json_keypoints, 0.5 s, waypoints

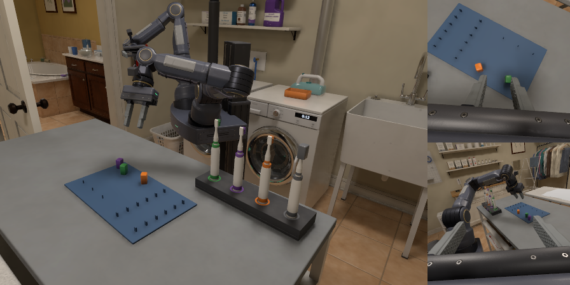R 316 -117 334, -5 100 -7, 100 5 -8, 110. L 423 466 183, 34 43 -84, 79 -61 0, 38. Base. Camera 508 1372 502, -35 -85 -40, -93 36 3
{"right": {"points": [322.2, -236.8, 342.2, 251.4, -120.2, 339.2, 380.8, -114.3, 328.2]}, "left": {"points": [382.6, 414.3, 283.8, 445.8, 448.3, 183.3, 399.9, 484.0, 183.4]}, "base": [0.0, 0.0, 0.000]}

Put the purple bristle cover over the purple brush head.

{"right": {"points": [322.9, -236.8, 342.3, 251.9, -120.3, 339.2, 381.3, -114.2, 328.5]}, "left": {"points": [438.3, 368.4, 165.4, 500.3, 401.9, 64.0, 454.1, 437.2, 64.1]}}
